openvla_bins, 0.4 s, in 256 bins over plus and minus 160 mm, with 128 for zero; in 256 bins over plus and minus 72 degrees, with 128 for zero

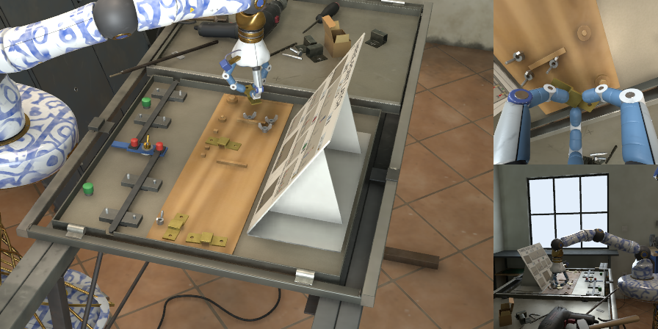R 9 -176 2001, 0 80 60, -33 -57 75, 24, tips 0 -20 132, 17 9 132, -18 10 132. Base. Camera 2024, 1 -80 -61

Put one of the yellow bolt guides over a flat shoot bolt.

72 119 139 128 190 175 16 128 128 128 128 127 127 128 128 128 128 128 128
